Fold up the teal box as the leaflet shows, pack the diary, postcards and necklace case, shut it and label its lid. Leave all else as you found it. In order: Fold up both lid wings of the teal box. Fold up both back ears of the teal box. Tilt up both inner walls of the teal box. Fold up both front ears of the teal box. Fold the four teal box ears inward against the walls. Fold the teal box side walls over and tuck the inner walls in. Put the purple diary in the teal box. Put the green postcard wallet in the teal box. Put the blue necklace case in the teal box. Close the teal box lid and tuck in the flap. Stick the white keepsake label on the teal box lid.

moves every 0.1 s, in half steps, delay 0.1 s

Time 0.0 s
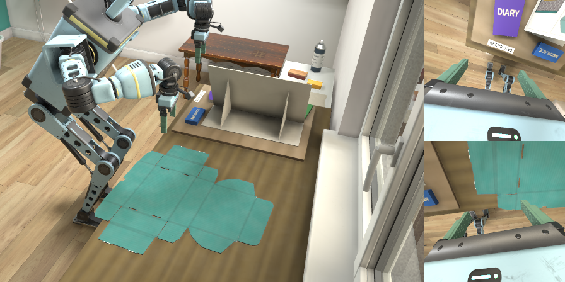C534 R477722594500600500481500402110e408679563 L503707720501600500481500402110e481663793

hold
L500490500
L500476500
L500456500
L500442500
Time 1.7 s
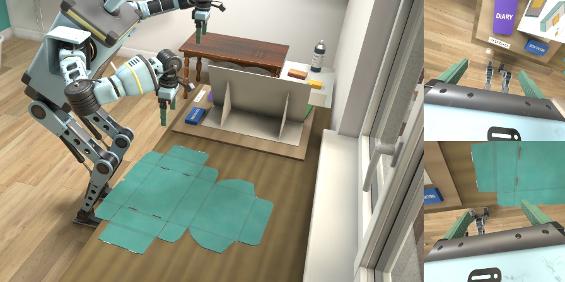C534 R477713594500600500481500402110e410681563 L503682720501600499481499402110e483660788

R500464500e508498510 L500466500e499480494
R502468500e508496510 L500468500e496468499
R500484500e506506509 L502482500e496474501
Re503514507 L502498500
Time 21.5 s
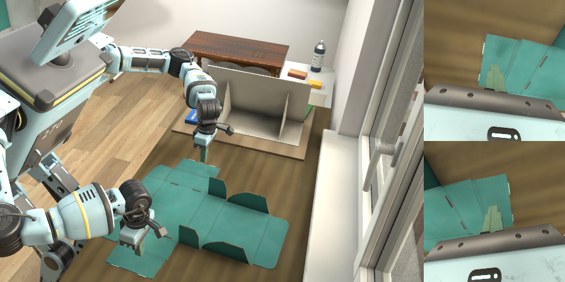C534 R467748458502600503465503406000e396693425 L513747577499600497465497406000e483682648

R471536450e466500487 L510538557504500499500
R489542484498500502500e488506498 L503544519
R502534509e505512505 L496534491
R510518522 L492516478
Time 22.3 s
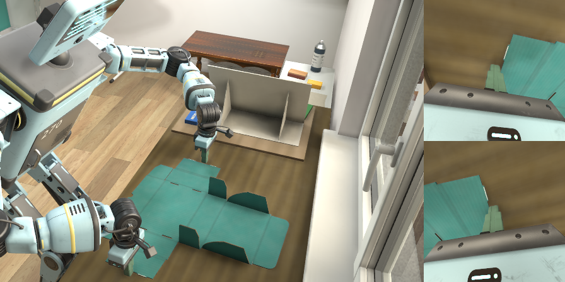C534 R462757451500600499465499407000e391694423 L514756585500600501465501406000e481685652

R505508515
hold
hold
R504492511 L496492489
R502476509 L496476491
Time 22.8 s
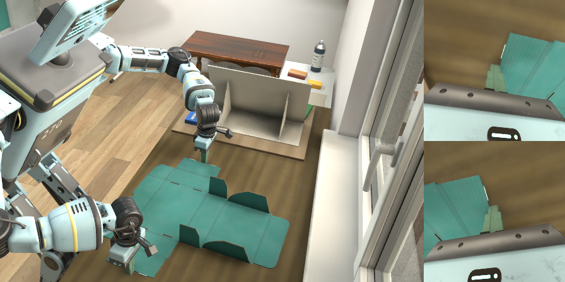C534 R462757451499600498464498407000e392694423 L514756585501600502465502406000e481685652

R506458513 L495458485
R506452522 L492452480
R510454532505500497500 L490454470
R516458542507500497500 L485460459493502503500
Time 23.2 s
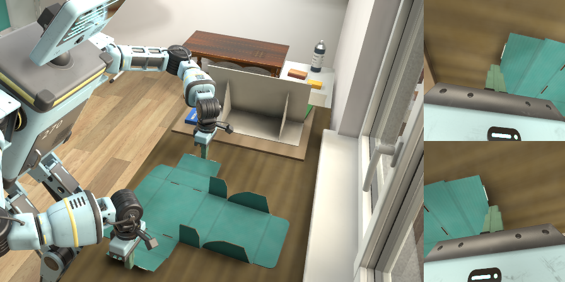C534 R462750452499600499464498407000e392692423 L513749584500600501465501406000e481682652

R522466555511498496500 L478466443489502504500e512484478
R525476570515498495500 L475476430485500505500e513492472
R528496577520498494500 L472494423480500508500
R523504559520500494500e516510511 L477504439480500508500
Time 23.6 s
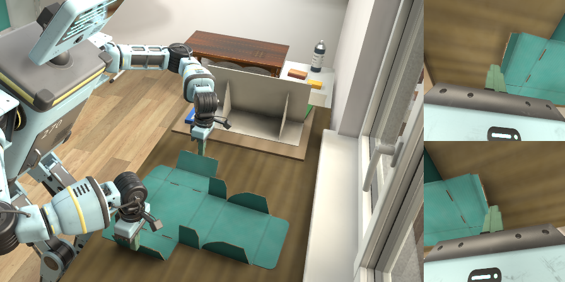C534 R466742463502600504465505407000e397691425 L509740574498600496465495407000e484680648

R505502517509500496500 L493502482491500502500
R486498467496500501500 L510500534505500497500
R469496429485500505500 L525496574513500494500
R457490415480500506500 L525490592518500493500
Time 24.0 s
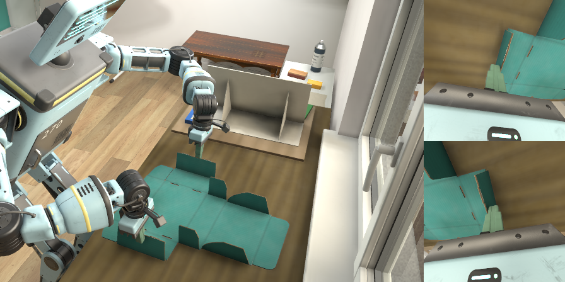C534 R467742466504599510465511407000e397691425 L508741571496599490465490407000e483681648

R441474438487500506500 L496472585513500494500
R425460476493500503500 L459458566507500497500
R415472517e441478477 L427470543e468480553
R416496547e452490485 L406496521e474490540
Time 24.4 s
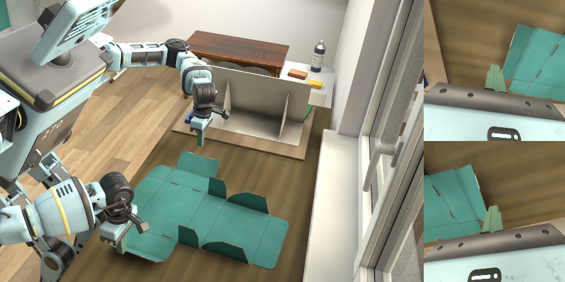C534 R455737454500600500465500406000e386687419 L507735588500600499465499406000e478677659

R424522559e467504494 L405520506
R440540558 L415540496
R477564548 L449564478
R509584536 L482584466
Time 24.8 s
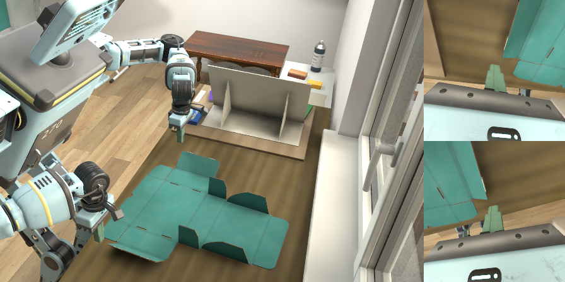C534 R439740465501600500465500406000e378687418 L487739590501600500465500406000e474677666

R519580526 L496580469
R514560521 L496560477
R511534529 L491534472
R513514537 L485514462
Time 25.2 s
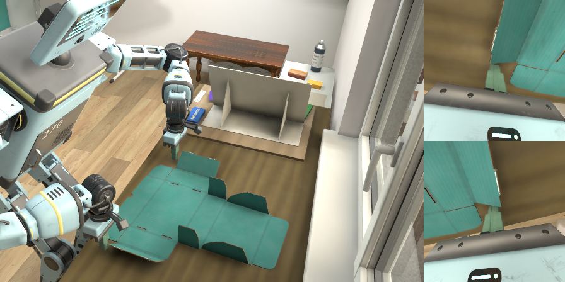C534 R441756471500600500465500406000e383695421 L485754584500600500465500406000e477686659

R516506542 L484506458e522504461
R516508542e536510515 L487506463e519504463
R511508529 L491506472
hold
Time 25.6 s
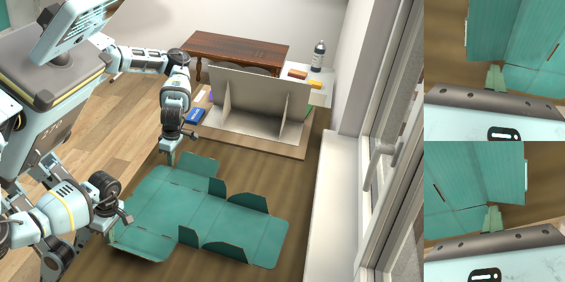C534 R444757478500600499465499406000e390698424 L482756577501600500465501406000e480687652

hold
hold
hold
R504492511 L498490491
R504474509 L498470489
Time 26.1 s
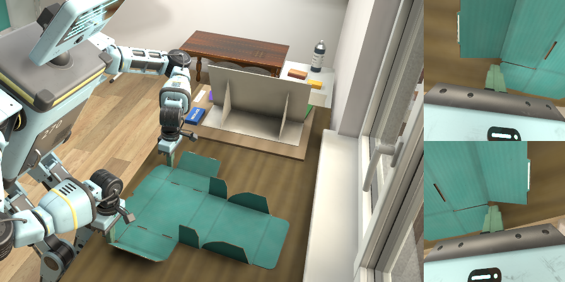C534 R444757479499600498465498407000e391698424 L482756576501600502465502406000e481687651

R507454516 L495450483496502501500
R505450517504500499500 L493448482
R495482493 L504484511
R487520463 L515520538
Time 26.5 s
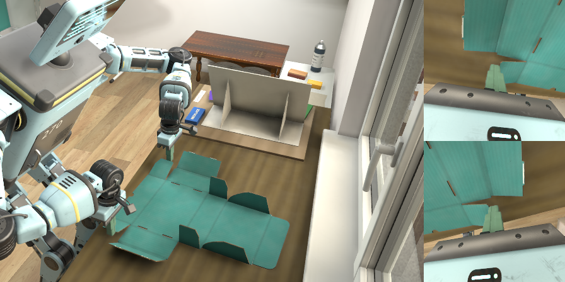C534 R445749480500600499465499406000e393696424 L481747575501600500464501407000e482684650

R488540465 L512542535500500502500
R498542491 L502544509
R505528517 L495528483
R511506529 L490506470e513504472
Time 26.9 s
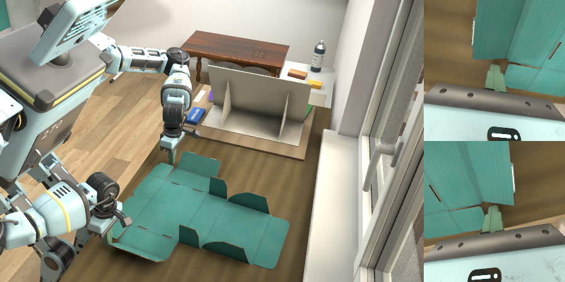C534 R443757476500600500465500407000e387697423 L483755579500600500464500407000e479687655

R511484529 L489482473e515488476
R508466520 L493464482e511484486
R510448530502500498500 L489448471e514482482
R516440544505500497500 L484440456494500501500
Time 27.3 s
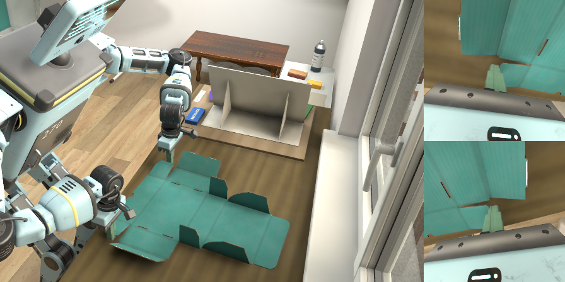C534 R445752480499600499464499407000e391698424 L481750575500600501464501407000e481686651

R523448561511500496500e544488516 L477450439489500504500
R527466572515500495500 L475466430485500505500
R529484575518500493500 L473484428482500507500
R527494572520500492500 L473494430480500508500
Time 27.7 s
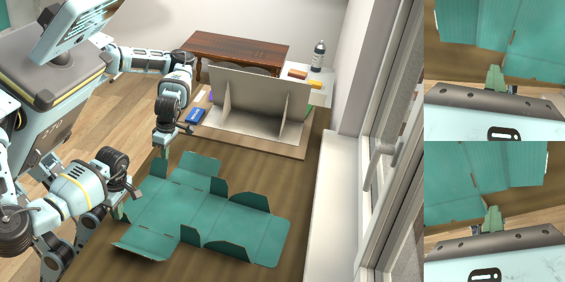C534 R449742493502600506464507407000e400696428 L477741562497600493464493407000e485683643

R524510566520500492500 L474510434480500506500
R523526559520500492500 L477524439480500506500
R519538550515500495500 L481538450485500505500
R515546539511500496500 L485546461489500504500e497530481
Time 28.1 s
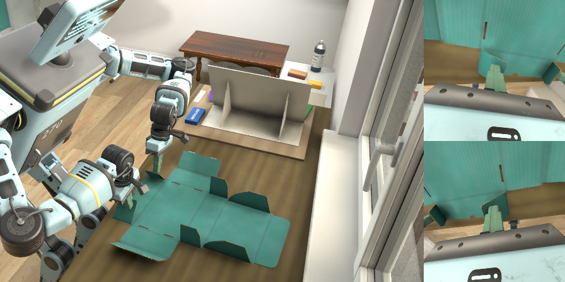C534 R455746506508598520465522409000e405701433 L471744548492598480465478409000e486688636

R509546526507500497500 L489546473493500503500e497526483
R505540515 L493540484e498520489
R503522507 L497522493498500500500
R502506500 L500506500
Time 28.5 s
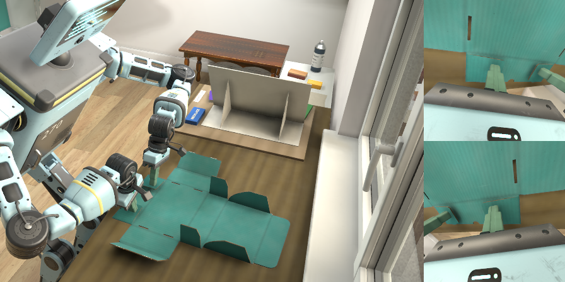C534 R457754511509597524465526410000e405708436 L469753543490597476465474410000e485694632

R503490484496500501500 L504488511501500494500
R507472463489500504500e507468487 L511466527507498487500
R514450439482500507500e512450482 L517440540510498478500
R524438427480500508540 L519428548511498472540
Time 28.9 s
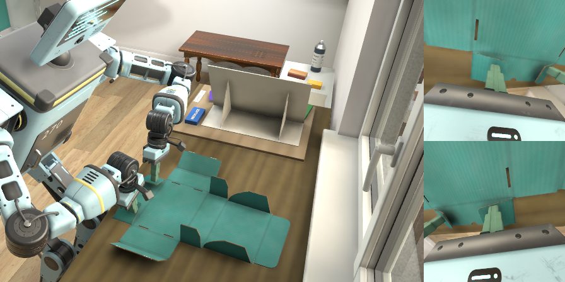C534 R458750506507598519465520408000e406705435 L471748547498598479464479409000e486692634

R548448432484500509540 L515440541508498469540
R570464442490500508540 L509458530504496468540
R587478451494500509538 L506472523502496468535
R592486456496500509500 L505478519502496466500
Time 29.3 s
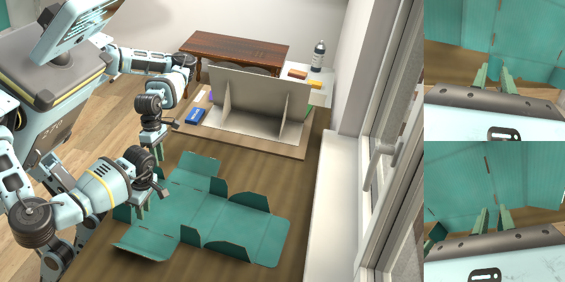C534 R469741492501600509464509407033e411695435 L473736555521596483463492407036e487683637

R595492459496500509500 L503492515500498467500
R597500461497500507500e558474550 L502508509498498469500
R592512465497500507500 L502526502495498475500
R586520467497498507500 L500536498493500482500e498524491
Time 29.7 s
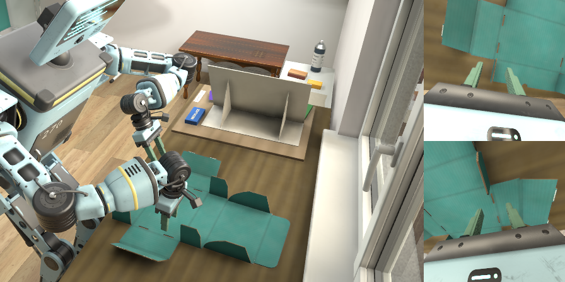C534 R490740483493600507464504407050e423691444 L474736558544588483464500407050e487683635

R572522473495498505500 L501534496494500487500
R557518480495500503500 L501526496496500489500
R533512488 L500518498
R513506494
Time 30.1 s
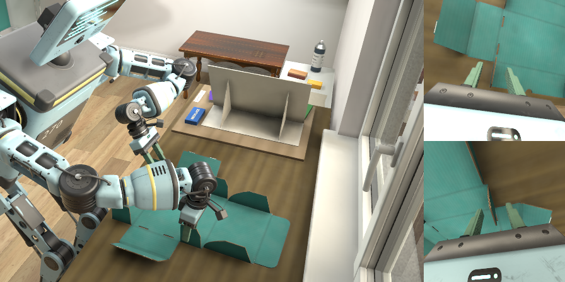C534 R504744478488599505464500407050e434687458 L474742557552583480464500407050e487689633

R502502498 L498502500500500500500
L498500500
hold
hold
R509502506500498500478 L501500496500500500478
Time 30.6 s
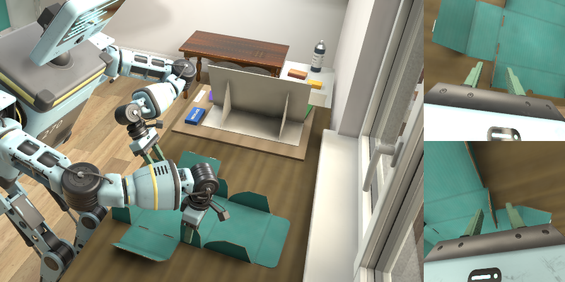C534 R504744477489599504464500407050e435687460 L474743557552583480464500407050e487689633

R514502511500498500460 L501502492500498500460
R510500510500498500460 L503502494500498500460
R504500503500500500470 L500502498500500500470
hold
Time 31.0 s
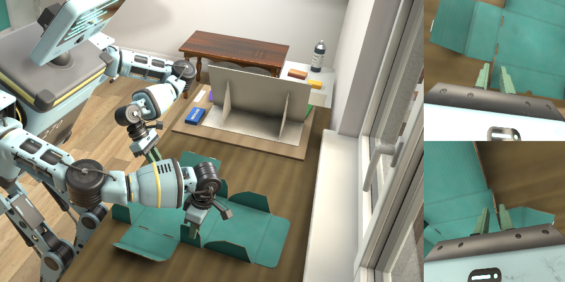C534 R506744479489599504465500406015e437687463 L475743556552583480465500406015e487690631

hold
L500500500
R500500502500500498500 L500500500500500502500
R497498504498500491500 L507500497504500511500
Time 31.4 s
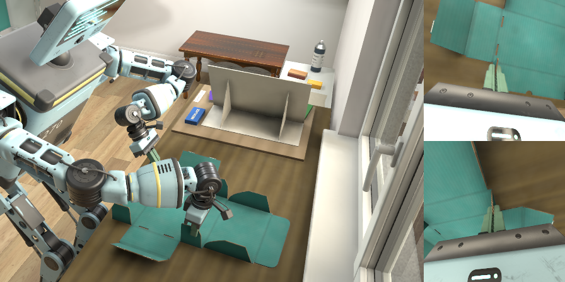C534 R506744479489599504465500406002e437687463 L475743556552583481465500406002e487690631

R496494501495500485500 L513498494506502520500
R496492501494500477500 L520498492509502528500
R496492501491500472500 L524498490512500535500
R496492501490500470500e467502451 L529500489513500537500e506474499
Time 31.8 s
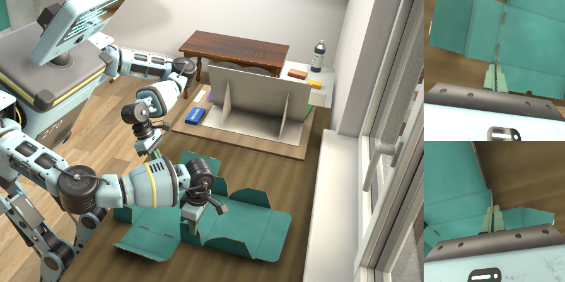C534 R505743479499600500465499406002e433688456 L477742556541590485465500406002e487687633

R498494502491500470500 L530500490513500537500
R498496500491500470500 L533502488513500537500
R500496500490500470500 L531504488511500537500
R500498500490500470500 L533506486511500537500
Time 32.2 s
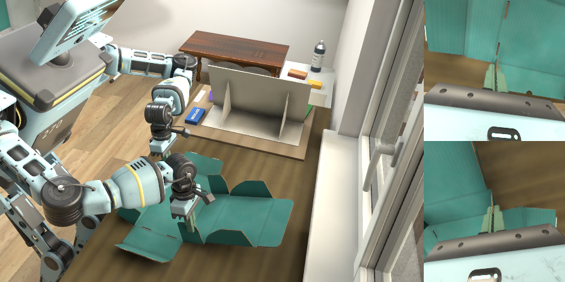C534 R504741479521597492465500406002e426689446 L483742553514599495465501406002e488683631

R500498500490500470500 L531506486514500535500
R498500500490500468500 L531508486514500535500
R496502501490500468500 L529510487512498535500
R496504501490500468500e475512481 L527512489512498535500
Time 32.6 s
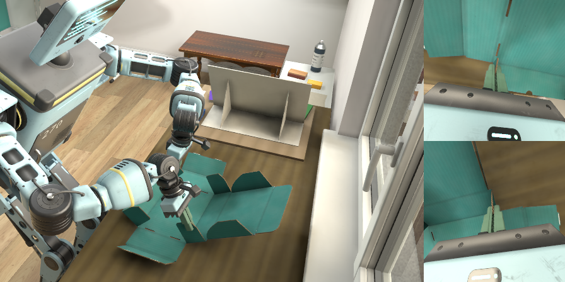C534 R504740480542589484465499406002e420691441 L489742551486599506464500407002e489684624

R495504503490500470500 L526512491512500535500
R495506503491500474500 L520512492511500529500
R495506503494500478500 L513510494508500522534
L507508497504500511500
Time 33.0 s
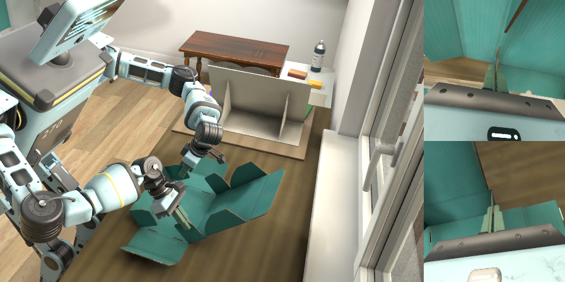C534 R502740480560577477464499407002e416694438 L494744549461591515465500406002e489687612

hold
R502506498500500498500
hold
hold
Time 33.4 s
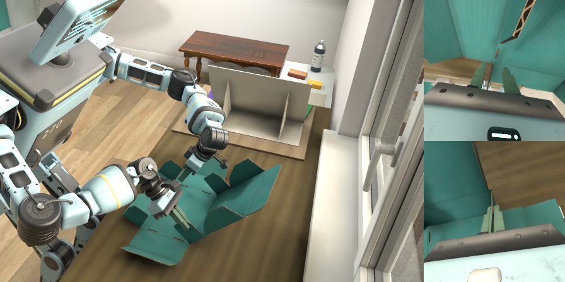C534 R501740481563574476465500406002e414695437 L495745548456588516465500406036e488688609

L504500499500500500509
L513502496499500494500
L524504492495500485500
L535504488492500478500
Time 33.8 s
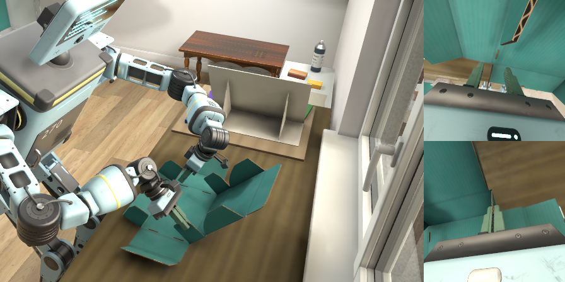C534 R501740481564573476465500406002e414695437 L496745548458589516465500406045e488687609

L543504486491500474500
L546504482490500470500e504482509
L548504483488500469500
L548502485488500469500
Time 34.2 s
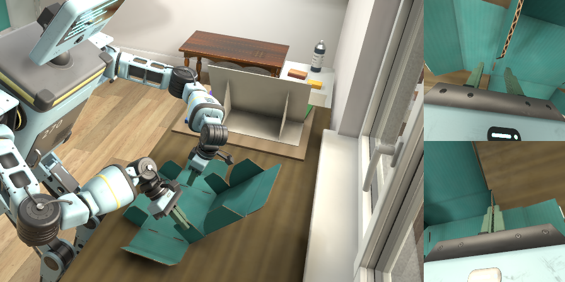C534 R501740481564573476465500406002e414695437 L505746545475596510465500406045e489685610

L548502485488500469500
L548502485490500470500
L546502484489500471500
L538502485490500476500
